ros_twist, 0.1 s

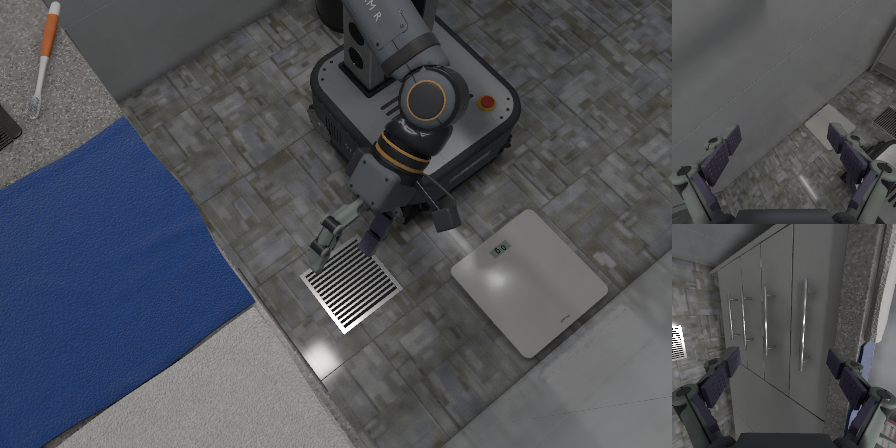R 394 -529 789, 18 -72 -67, -1 -68 73, 106. L 444 255 886, 69 -30 -66, -57 -78 -24, 106. Camera 576 -651 1459, -31 21 -93, 61 80 -3

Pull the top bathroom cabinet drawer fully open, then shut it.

right_twist: {linear: {x: 0.003, y: -0.002, z: -0.005}, angular: {x: 0.00, y: 0.00, z: 0.00}}
right_gripper: {position: 0.106}
left_twist: {linear: {x: 0.000, y: 0.000, z: 0.000}, angular: {x: 0.00, y: 0.00, z: 0.00}}
left_gripper: {position: 0.106}
